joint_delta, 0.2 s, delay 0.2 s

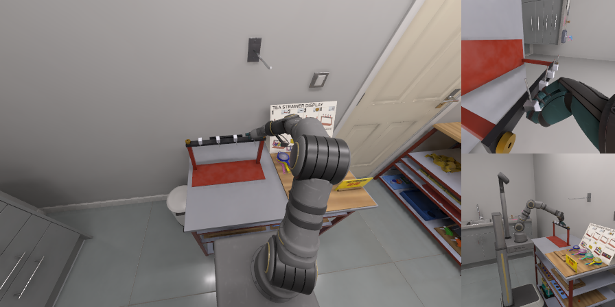R joints 20 24 -1 95 -116 -58 14, 577 -40 1059, 71 1 -71, -5 100 -4, 11, tips 13 26 104, 18 50 105, 4 49 105. Torso joints 582. Base. Head -8 47. Camera 19 148 1554, 67 -9 -73, -14 -99 0

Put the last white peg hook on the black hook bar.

R464562471378401431670489t501513496i499493497m500495498 B500500500
